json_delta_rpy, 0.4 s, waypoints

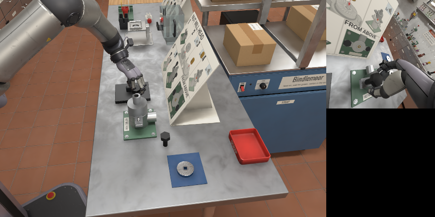R 509 -112 931, 0 0 -100, 17 -99 0, 44, tips 13 11 105, 20 68 105, 6 68 105, -8 34 56. Base. Camera 171 -750 1491, 43 60 -68, 81 -59 -1

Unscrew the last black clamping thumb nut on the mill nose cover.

{"arm": {"position": {"x": -0.4, "y": 0.2, "z": 0.0}, "rotation": {"roll": 0.1, "pitch": 0.0, "yaw": -4.9}, "grip": 0.10, "thumb": {"thumb_x": 1.9, "thumb_y": 28.2, "thumb_z": -6.8}, "index": {"index_x": -1.4, "index_y": -17.2, "index_z": -2.3}, "middle": {"middle_x": -0.5, "middle_y": -15.8, "middle_z": -2.8}, "ring": {"ring_x": 0.0, "ring_y": 0.0, "ring_z": -2.0}}}
